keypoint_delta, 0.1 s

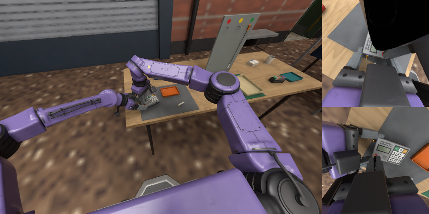R -99 456 422, 1 100 0, 53 0 85, 8. L -118 503 437, 61 68 41, 56 0 -83, 71. Camera 1347, 0 78 63, 100 0 0

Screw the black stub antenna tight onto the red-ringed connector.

R500501500494500492505500509 L500500499495498509506498493
